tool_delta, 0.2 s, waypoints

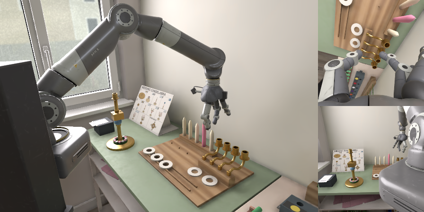R 221 400 900, 0 100 -1, 63 1 78, 46, tips 0 -36 176, 30 124 157, 0 33 178, -30 122 159. Base. Camera 1405, -2 33 95, 100 5 0

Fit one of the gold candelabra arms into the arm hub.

R450509520500500513501t500500500i500499500m500500500r500504496 B500500500
